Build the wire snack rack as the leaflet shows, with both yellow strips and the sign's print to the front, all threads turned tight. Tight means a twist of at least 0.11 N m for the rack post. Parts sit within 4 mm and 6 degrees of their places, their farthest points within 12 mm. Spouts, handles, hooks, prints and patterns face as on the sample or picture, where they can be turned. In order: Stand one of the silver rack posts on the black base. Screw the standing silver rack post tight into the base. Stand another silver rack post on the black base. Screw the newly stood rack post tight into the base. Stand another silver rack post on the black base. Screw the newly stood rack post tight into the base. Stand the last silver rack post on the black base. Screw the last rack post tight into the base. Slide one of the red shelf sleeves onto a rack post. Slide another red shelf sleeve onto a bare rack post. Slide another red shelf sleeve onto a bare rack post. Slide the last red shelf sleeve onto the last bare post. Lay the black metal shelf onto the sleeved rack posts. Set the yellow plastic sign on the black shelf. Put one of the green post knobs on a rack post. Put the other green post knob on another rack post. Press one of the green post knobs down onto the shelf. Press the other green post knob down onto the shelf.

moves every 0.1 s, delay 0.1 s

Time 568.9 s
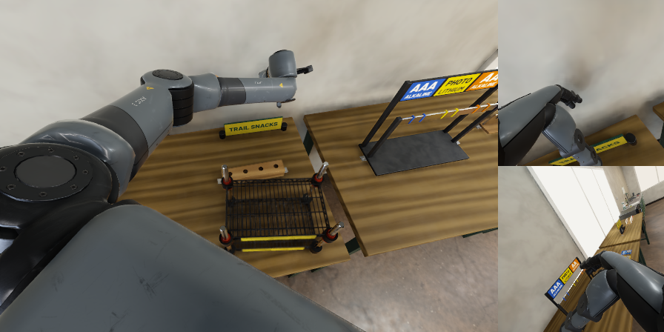C558 R645568273458539582589500545096t517487622i529606623m506607625r482607621e586605178 L526648417508600501530499405096t517513622i529394623m506393624r487460567e461576335

hold
hold
hold
hold
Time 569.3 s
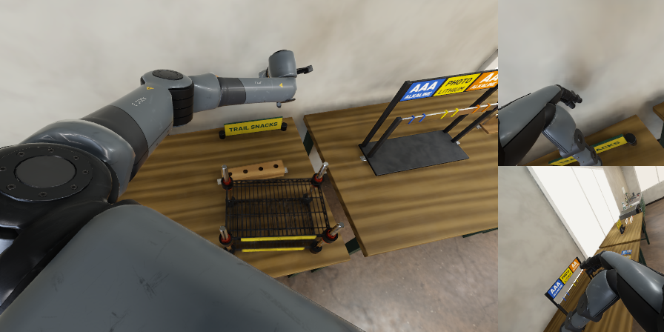C558 R645567273458539582589500545096t517487622i529606623m506607625r482607621e587605178 L526648418508600501530499405096t517513622i529394623m506393624r487460567e462576336

hold
hold
hold
hold
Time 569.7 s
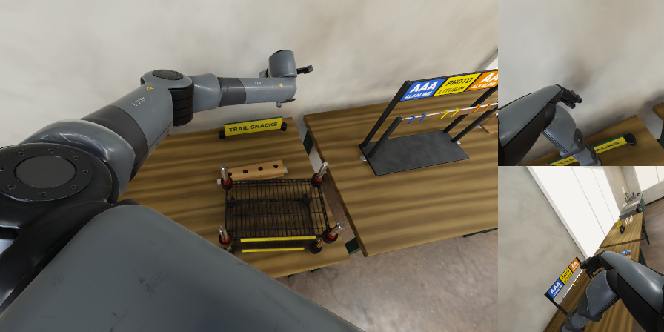C558 R645568273458539582589500545096t517487622i529606623m506607625r482607621e586605178 L526648417508600501530499405096t517513622i529394623m506393624r487460567e461576335

hold
hold
L494507500500501501500t500491502i499507501m500503500
L486514498500503502500t500485502i499513501m500509500
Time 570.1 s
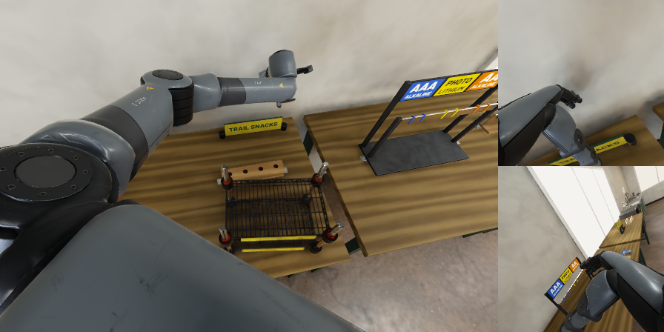C558 R645568273458539582589500545096t517487622i529606623m506607625r482607621e586605178 L526648418508600501530499405096t517513622i529394623m506393624r487460567e461576335

L477522497500505503500t500483501i499515501m500512500
L472526496500507503500t500488500i499512500m500512500
L471528496499507503500t500489500i499512500m500512500
L473527496499506503500t499490500i499512500m500512500
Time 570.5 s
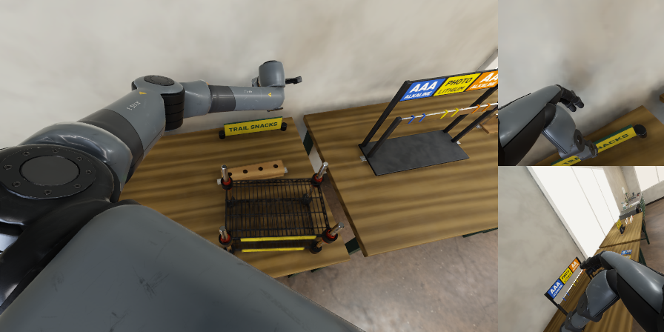C558 R645568273458539582589500545096t517487622i529606623m506607625r482607621e586605178 L517656416504600501523500403071t517495624i527410625m506405624r487460567e455579334

L481520498500504503500t500491500i499511500m500512500
L488513498500503502500i500505500m500512500
L494506499t500497500i500503500m500505500
Lt500497500m500504500
